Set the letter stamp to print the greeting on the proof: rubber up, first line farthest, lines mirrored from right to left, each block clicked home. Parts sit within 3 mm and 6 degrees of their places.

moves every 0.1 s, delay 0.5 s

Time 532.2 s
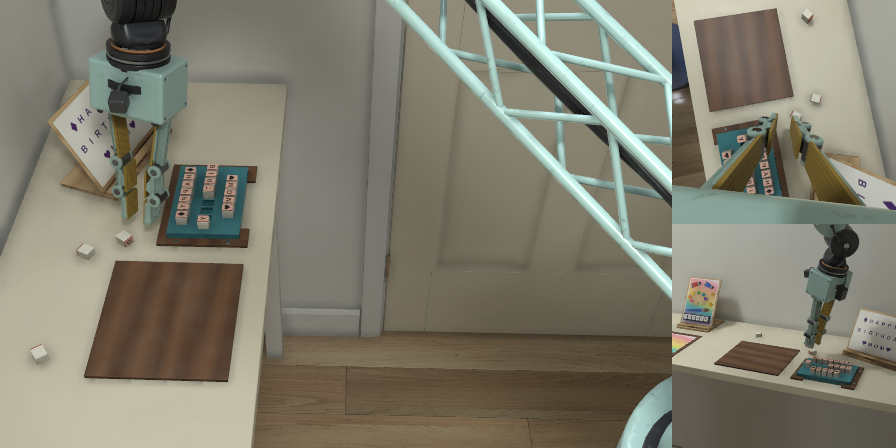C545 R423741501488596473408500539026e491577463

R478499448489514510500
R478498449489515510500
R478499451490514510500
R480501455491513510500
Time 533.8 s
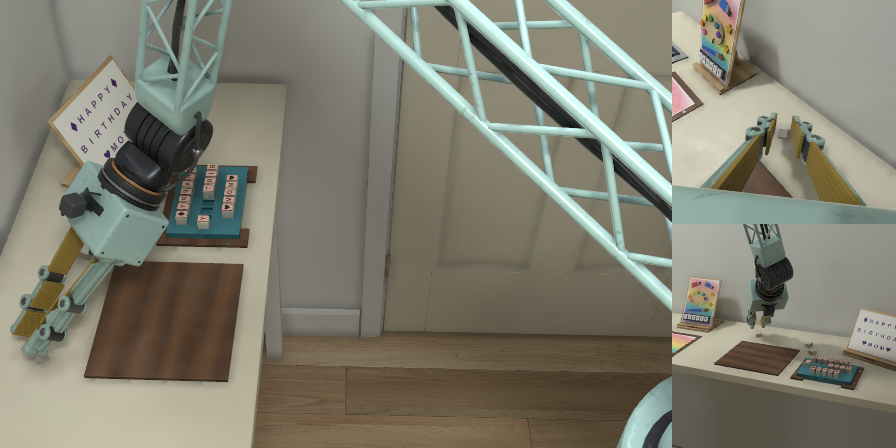C545 R398744446443571459441500581030e482575451

R500504500
R500503500
R500501500500500500500
hold
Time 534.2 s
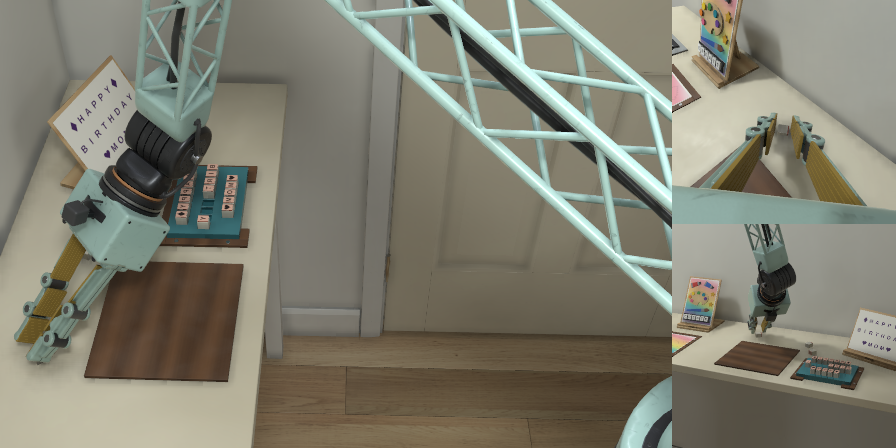C545 R399750447444571457439501579030e480581454

hold
R500500500500500500484
hold
hold
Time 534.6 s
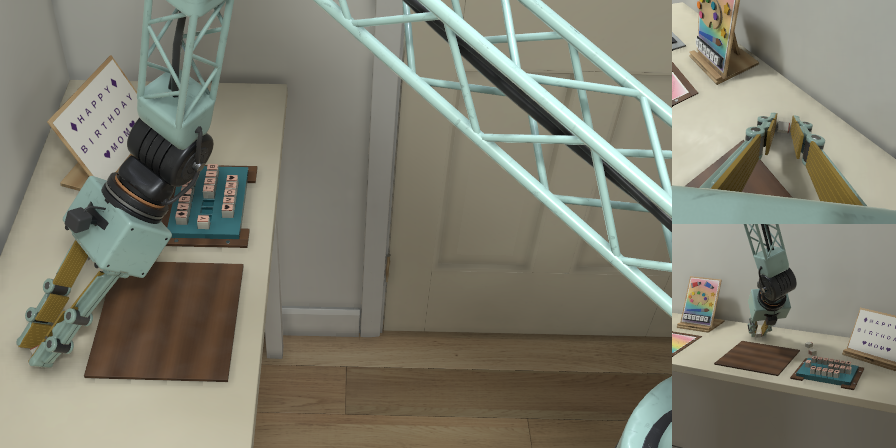C545 R399751446444571457439500579030e480582454

hold
R500499500
R500493500
R501486500500499500490
R502478502500497500500
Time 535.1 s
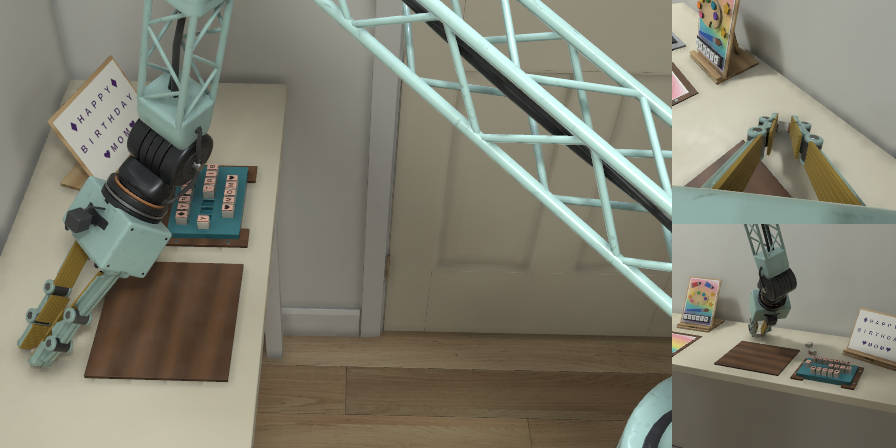C545 R399752446444571457439500579022e480582454

R504475503500494500500
R509482506500488500500
R512493509499483500500
R514501512499481500500
